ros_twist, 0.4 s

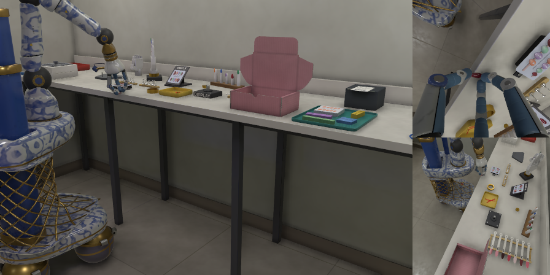R 275 -276 817, 25 -10 -96, 90 -36 27, 14, tips 0 -28 147, 8 4 147, -7 4 147. Base. Camera -1387 -1100 1153, 92 23 -30, 24 -97 -1

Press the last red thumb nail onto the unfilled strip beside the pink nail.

twist: {linear: {x: -0.002, y: 0.002, z: 0.013}, angular: {x: 0.00, y: -0.02, z: 0.00}}
gripper: {position: 0.013}
thumb: {thumb_x: 0.000, thumb_y: 0.000, thumb_z: 0.000}
index: {index_x: 0.000, index_y: 0.000, index_z: 0.000}
middle: {middle_x: 0.000, middle_y: 0.000, middle_z: 0.000}
cmd_vel: {linear: {x: 0.000, y: 0.000}, angular: {z: 0.000}}
